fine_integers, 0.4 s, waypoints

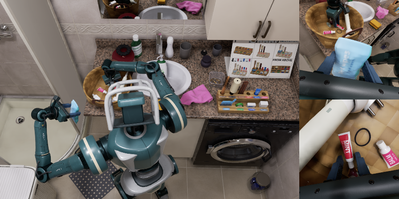R 561 -100 903, -7 -7 -99, 6 100 -7, 31. L 397 200 1086, 14 -77 -62, -98 -18 0, 61. Base. Camera -460 182 2327, 48 -25 -84, -49 -87 -2
56073,-9981,90336,-984,-30673,1100,3100,39729,19958,108633,18545,-15565,8950,6137,0,0,0

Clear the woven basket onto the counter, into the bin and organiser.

56013,-9956,90263,-995,-30681,1093,2800,39721,19966,108656,18543,-15564,8954,5905,-3,-2,0
